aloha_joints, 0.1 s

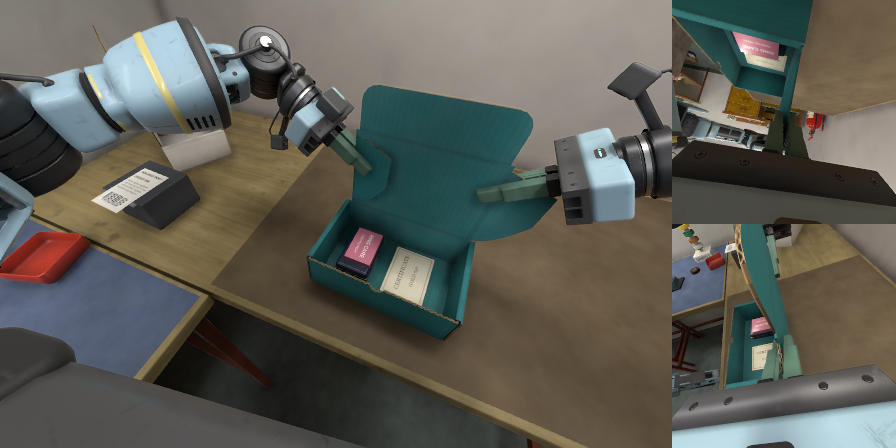R joints 131 60 -89 113 -58 46 -31, 515 -130 173, 20 79 -58, 97 -25 0, 2. L joints 129 34 -91 81 -36 66 -68, 557 46 162, -21 -80 -57, 97 -26 -1, 5. Torso joints 318. Base. Head 13 48. Camera 218 17 396, 65 15 -75, 22 -98 0
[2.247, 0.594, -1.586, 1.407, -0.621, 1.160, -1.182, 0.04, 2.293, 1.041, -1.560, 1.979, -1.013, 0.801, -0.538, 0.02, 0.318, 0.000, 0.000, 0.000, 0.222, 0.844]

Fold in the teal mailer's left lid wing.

[2.250, 0.601, -1.590, 1.419, -0.626, 1.140, -1.163, 0.00, 2.296, 1.043, -1.563, 1.983, -1.020, 0.796, -0.528, 0.22, 0.318, 0.000, 0.000, 0.000, 0.223, 0.844]
